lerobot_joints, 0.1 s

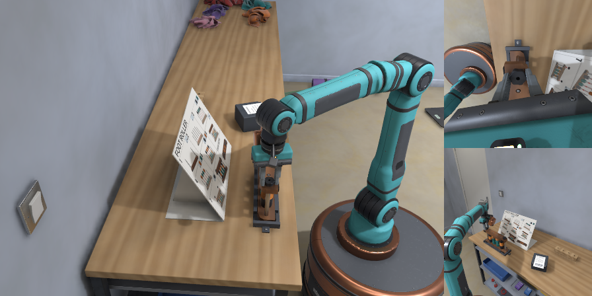R joints -53 -2 96 0 86 113, 407 463 1018, 0 0 -100, 86 51 0, 32. Base. Camera 178 1403 1824, 31 -75 -58, -93 -38 0
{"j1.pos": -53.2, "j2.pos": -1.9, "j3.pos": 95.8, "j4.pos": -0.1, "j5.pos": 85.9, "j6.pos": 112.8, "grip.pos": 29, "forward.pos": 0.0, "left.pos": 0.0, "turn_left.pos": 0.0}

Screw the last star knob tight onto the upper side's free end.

{"j1.pos": -53.2, "j2.pos": -1.9, "j3.pos": 95.9, "j4.pos": -0.1, "j5.pos": 86.0, "j6.pos": 140.8, "grip.pos": 0, "forward.pos": 0.1, "left.pos": -0.1, "turn_left.pos": 0.0}
